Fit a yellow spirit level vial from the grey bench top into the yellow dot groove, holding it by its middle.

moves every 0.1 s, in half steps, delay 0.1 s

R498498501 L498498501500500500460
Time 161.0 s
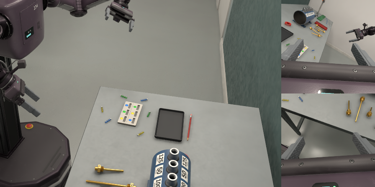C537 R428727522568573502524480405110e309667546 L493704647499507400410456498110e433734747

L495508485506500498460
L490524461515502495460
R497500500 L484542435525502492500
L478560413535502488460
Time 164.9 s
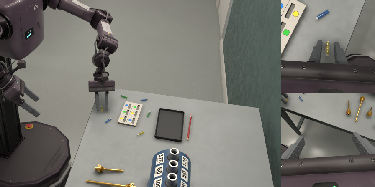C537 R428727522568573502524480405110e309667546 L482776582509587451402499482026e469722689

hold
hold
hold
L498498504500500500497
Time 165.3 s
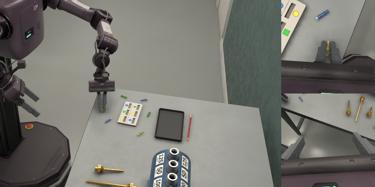C537 R428727522568573502524480405110e309667546 L482776582508587451402499482009e469722689

hold
L498498501
hold
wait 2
L501488502499504498500
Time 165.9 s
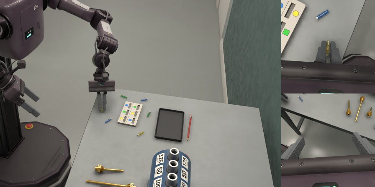C537 R428727522568573502524480405110e309667546 L481776582508587451402499482009e469722689

L504476499497508500500
L516468491494512500500
L532464483494516500500
L547468472494522500500
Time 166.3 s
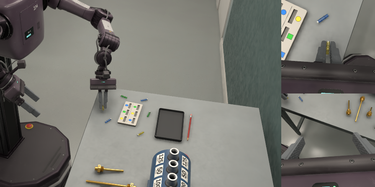C537 R428727522568573502524480405110e309667546 L483772581506586449401499487009e470720689

L559476465492526499500
L565488462492526499500
L565496462492524499500
L555506469493520498500
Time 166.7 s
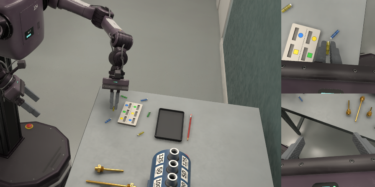C537 R428727522568573502524480405110e309667546 L496767573496583445400499505009e472713680

L544512478493516498500
L528514486496512498500
L513514497497508500500
hold
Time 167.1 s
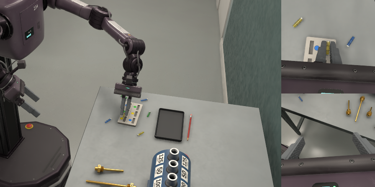C537 R428727522568573502524480405110e308667546 L506770567489581442402500519009e469707667

hold
hold
hold
L498500501
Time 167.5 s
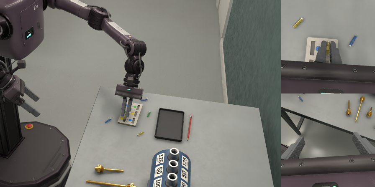C537 R428727522568573502524480405110e308667546 L507771567488580442402500520009e469707666

hold
L497502503
L498508504
L498512504
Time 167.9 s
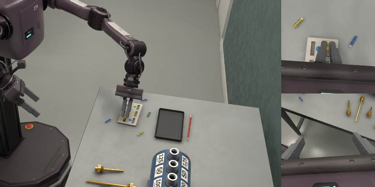C537 R428727522568573502524480405110e308667546 L507771567488580442402500520009e469707665

L497510503
L497506503
hold
L497500505503498497500
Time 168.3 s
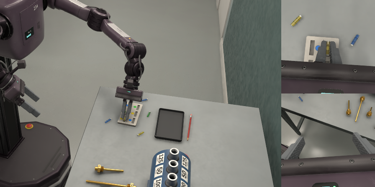C537 R428727522568573502524480405110e308667546 L507774567488580442402500520009e468708665

L497500505510498496500
L497502503514500498500
L498500501516500497500
L497500503513500497500
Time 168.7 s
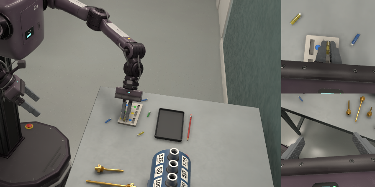C537 R428727522568573502524480405110e308667546 L507774567489584447402500520009e467706661

hold
hold
hold
hold
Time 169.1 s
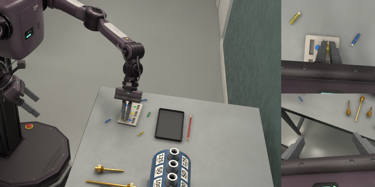C537 R428727522568573502524480405110e308667546 L507775567491587452402500520009e465703656

L497498503500500500513
hold
hold
hold
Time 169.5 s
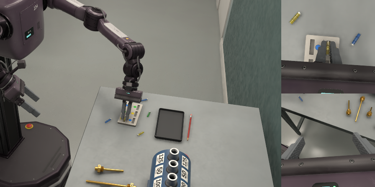C537 R428727522568573502524480405110e308667546 L507775567490587452402500520009e465703656

hold
hold
L497496505
L497486505
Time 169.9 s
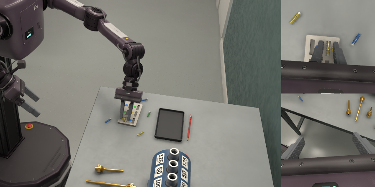C537 R428727522568573502524480405110e308667546 L507775567490587452402500520022e465703656

L498470507
L500444516
L501426526
L502418533
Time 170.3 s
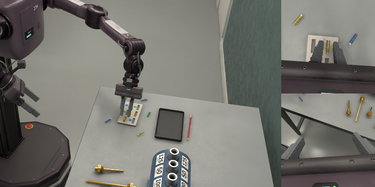C537 R428727522568573502524480405110e308667546 L507768568491587452402500520022e467701659

L502422533e515460532
L501438526e510458523
L500460518e505470512
L499480511
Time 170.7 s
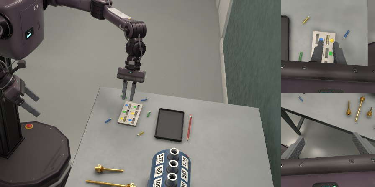C537 R428727522568573502524480405110e308667546 L508752574491587452402500519022e471693668

hold
hold
hold
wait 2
L495498504
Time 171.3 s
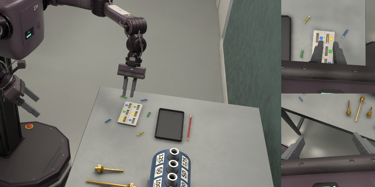C537 R428727522568573502524480405110e308667546 L508750575490587452402500520022e471691669

hold
hold
hold
hold
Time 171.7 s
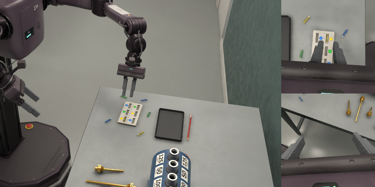C537 R428727522568573502524480405110e308667546 L508750575490587452402500520022e472691669

hold
hold
hold
hold
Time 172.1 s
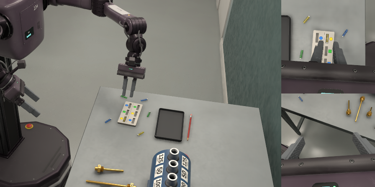C537 R428727522568573502524480405110e308667546 L508750575490587452402500520022e472691669

hold
hold
hold
hold
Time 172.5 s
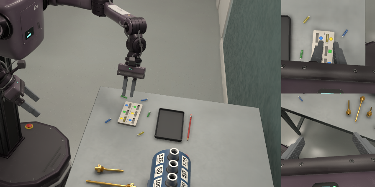C537 R428727522568573502524480405110e308667546 L508750575490587452402500520022e472691669

done
